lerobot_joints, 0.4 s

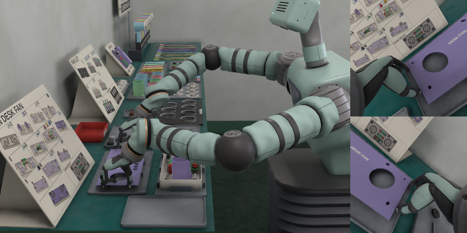R joints 99 54 -94 86 -130 50 -120, 669 -136 22, 0 17 -98, 100 1 0, 37, tips 12 5 105, 13 73 106, 5 36 63. L joints 79 55 -64 88 74 -66 78, 667 169 22, 0 -17 -99, -100 0 0, 36, tips 13 -6 104, 13 -73 105, 5 -36 62. Torso joints 152. Base. Camera 453 1460 618, 3 -96 -29, -100 -3 -1
{"right_j1.pos": 99.3, "right_j2.pos": 54.1, "right_j3.pos": -93.8, "right_j4.pos": 86.2, "right_j5.pos": -129.7, "right_j6.pos": 50.4, "right_j7.pos": -119.6, "right_grip.pos": 46, "right_thumb_x.pos": 12.3, "right_thumb_y.pos": 5.3, "right_thumb_z.pos": 104.5, "right_index_x.pos": 12.7, "right_index_y.pos": 73.2, "right_index_z.pos": 105.7, "right_middle_x.pos": 5.4, "right_middle_y.pos": 36.4, "right_middle_z.pos": 62.5, "left_j1.pos": 79.1, "left_j2.pos": 55.3, "left_j3.pos": -63.7, "left_j4.pos": 87.5, "left_j5.pos": 73.9, "left_j6.pos": -66.5, "left_j7.pos": 78.2, "left_grip.pos": 45, "left_thumb_x.pos": 12.9, "left_thumb_y.pos": -6.0, "left_thumb_z.pos": 104.2, "left_index_x.pos": 13.1, "left_index_y.pos": -73.0, "left_index_z.pos": 104.9, "left_middle_x.pos": 5.2, "left_middle_y.pos": -36.4, "left_middle_z.pos": 62.4, "t1.pos": 151.6, "forward.pos": 0.0, "left.pos": 0.0, "turn_left.pos": 0.0}

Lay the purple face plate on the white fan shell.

{"right_j1.pos": 99.4, "right_j2.pos": 53.7, "right_j3.pos": -93.8, "right_j4.pos": 86.2, "right_j5.pos": -130.0, "right_j6.pos": 50.7, "right_j7.pos": -119.2, "right_grip.pos": 46, "right_thumb_x.pos": 12.3, "right_thumb_y.pos": 5.1, "right_thumb_z.pos": 104.5, "right_index_x.pos": 13.1, "right_index_y.pos": 73.3, "right_index_z.pos": 104.7, "right_middle_x.pos": 5.3, "right_middle_y.pos": 36.4, "right_middle_z.pos": 61.9, "left_j1.pos": 79.3, "left_j2.pos": 54.8, "left_j3.pos": -63.8, "left_j4.pos": 87.4, "left_j5.pos": 73.7, "left_j6.pos": -66.8, "left_j7.pos": 78.7, "left_grip.pos": 46, "left_thumb_x.pos": 12.6, "left_thumb_y.pos": -5.0, "left_thumb_z.pos": 105.1, "left_index_x.pos": 12.7, "left_index_y.pos": -73.0, "left_index_z.pos": 105.9, "left_middle_x.pos": 5.1, "left_middle_y.pos": -36.6, "left_middle_z.pos": 61.6, "t1.pos": 151.6, "forward.pos": 0.0, "left.pos": 0.0, "turn_left.pos": 0.0}
